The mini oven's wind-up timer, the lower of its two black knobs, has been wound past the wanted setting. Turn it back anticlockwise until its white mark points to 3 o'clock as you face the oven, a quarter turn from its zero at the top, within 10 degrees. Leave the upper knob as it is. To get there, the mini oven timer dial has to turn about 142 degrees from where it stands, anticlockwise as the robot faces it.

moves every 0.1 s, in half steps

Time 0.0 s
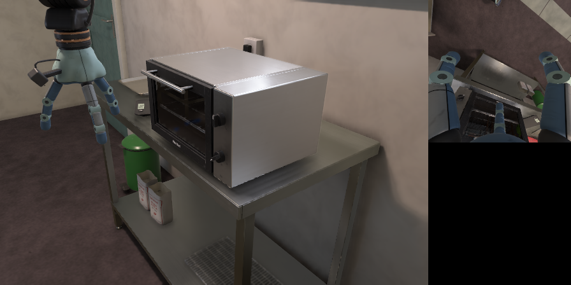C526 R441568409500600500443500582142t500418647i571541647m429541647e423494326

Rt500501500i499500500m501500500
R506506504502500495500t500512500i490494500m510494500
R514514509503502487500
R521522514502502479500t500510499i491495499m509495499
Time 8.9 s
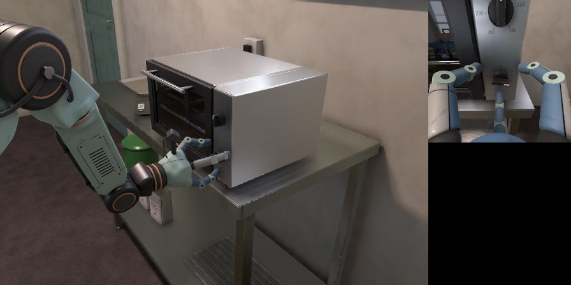C526 R505601436582500558550550429072t500456646i539523646m463521647e442526358

Rt500498500i501500501
R497500499
R489500492
R478500484
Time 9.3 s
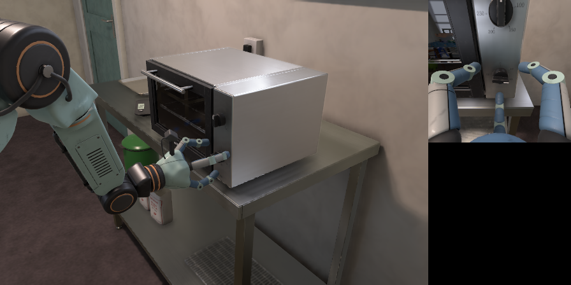C526 R503601435582500558550550429076t500454646i540523647m460523646e441526358

R468500476
R458500470
R450500465
R451500467
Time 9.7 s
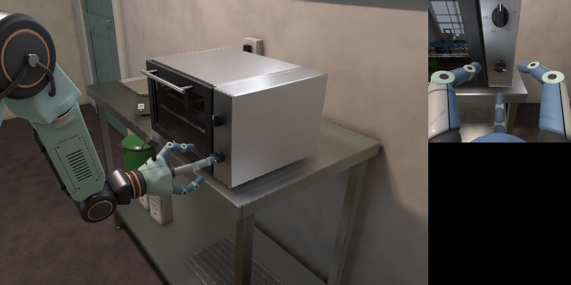C526 R495601429582500558550550429075t500454646i540523647m460523646e438523357

R461500473
R472500481
R486500491
hold
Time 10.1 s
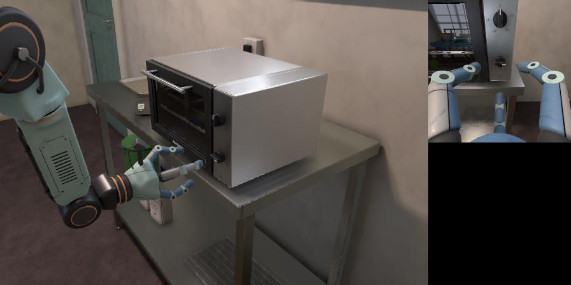C526 R489601424582500558550550429075t500454646i540523647m460523646e435521357

hold
R500500500
hold
hold
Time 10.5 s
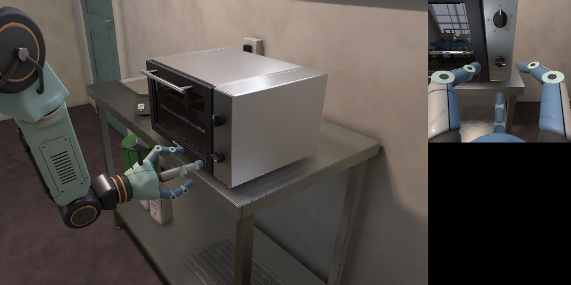C526 R489601424582500558550550429075t500454646i540523647m460523646e435521357

hold
hold
hold
hold
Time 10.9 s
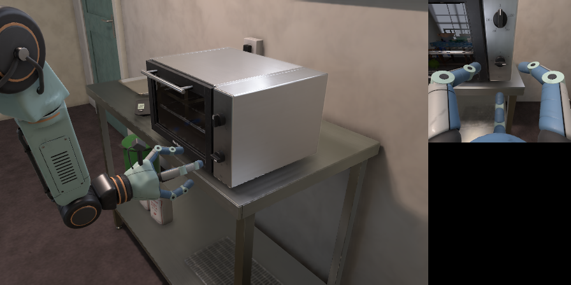C526 R489601424582500558550550429075t500454646i540523647m460523646e435521357

hold
hold
hold
hold
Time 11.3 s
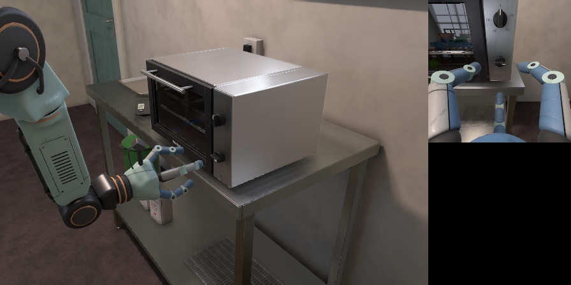C526 R489601424582500558550550429075t500454646i540523647m460523646e435521357

hold
hold
hold
hold
